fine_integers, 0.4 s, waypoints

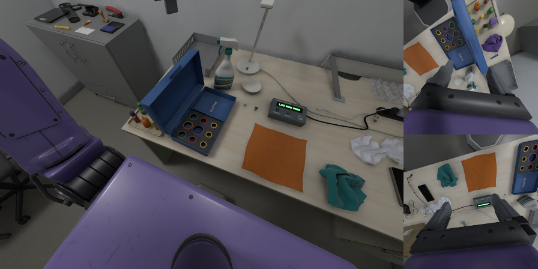R 428 -264 458, 0 0 -100, 0 100 0, 94. L 484 305 442, 0 0 -100, 59 81 0, 77. Base. Head 25 62. Camera 108 27 582, 43 20 -88, 42 -91 0
42832,-26428,45839,5,-31413,-35,9400,48412,30479,44182,9747,29851,-16,7708,0,0,0,4347,10822

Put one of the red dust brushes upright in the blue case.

42834,-26431,45837,5,-31419,-24,9400,46332,35236,40811,14783,27702,-39,7108,0,0,1,4344,10821
